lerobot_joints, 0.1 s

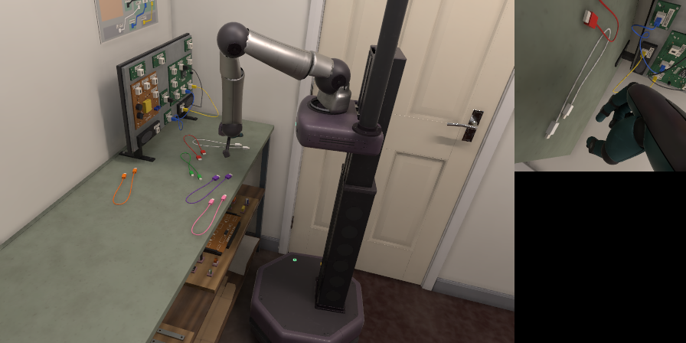R joints -22 71 -19 111 90 -43 -78, 405 -181 930, -42 -77 -47, 90 -39 -17, 13, tips 15 27 124, 15 67 126, 6 43 74, -10 40 66, -21 39 59. Torso joints 865. Base. Camera 144 1252 1667, 9 -84 -53, -99 -15 7
{"j1.pos": -21.7, "j2.pos": 71.2, "j3.pos": -19.2, "j4.pos": 111.4, "j5.pos": 90.4, "j6.pos": -43.2, "j7.pos": -78.4, "grip.pos": 14, "thumb_x.pos": 15.1, "thumb_y.pos": 26.8, "thumb_z.pos": 124.2, "index_x.pos": 15.3, "index_y.pos": 67.1, "index_z.pos": 125.6, "middle_x.pos": 6.2, "middle_y.pos": 43.3, "middle_z.pos": 73.9, "ring_x.pos": -9.8, "ring_y.pos": 40.1, "ring_z.pos": 65.9, "little_x.pos": -21.3, "little_y.pos": 39.4, "little_z.pos": 59.5, "t1.pos": 865.3, "forward.pos": 0.0, "left.pos": 0.0, "turn_left.pos": 0.0}

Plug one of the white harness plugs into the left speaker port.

{"j1.pos": -18.1, "j2.pos": 70.1, "j3.pos": -17.5, "j4.pos": 109.1, "j5.pos": 99.2, "j6.pos": -44.7, "j7.pos": -77.7, "grip.pos": 14, "thumb_x.pos": 15.2, "thumb_y.pos": 26.8, "thumb_z.pos": 124.2, "index_x.pos": 15.2, "index_y.pos": 67.1, "index_z.pos": 125.5, "middle_x.pos": 6.6, "middle_y.pos": 43.4, "middle_z.pos": 73.2, "ring_x.pos": -9.9, "ring_y.pos": 40.0, "ring_z.pos": 65.8, "little_x.pos": -21.0, "little_y.pos": 39.5, "little_z.pos": 59.5, "t1.pos": 865.3, "forward.pos": 0.0, "left.pos": 0.0, "turn_left.pos": 0.0}
